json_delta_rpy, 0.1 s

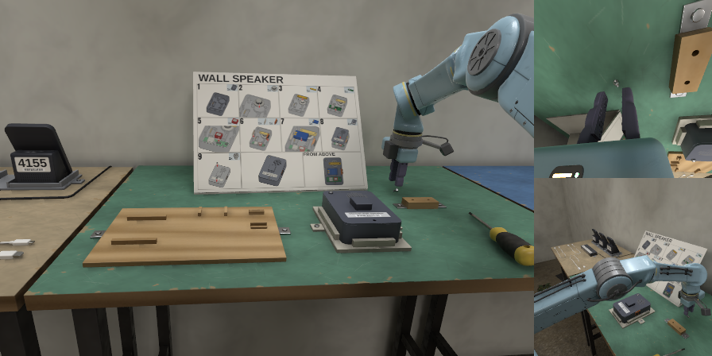R 705 -314 834, 7 -3 -100, -96 26 -7, 23. Base. Camera 79 264 1091, 89 -34 -31, -35 -94 3

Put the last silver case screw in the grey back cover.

{"arm": {"position": {"x": 0.1, "y": -2.9, "z": -1.9}, "rotation": {"roll": 0.0, "pitch": 0.0, "yaw": -0.7}, "grip": 0.22}}
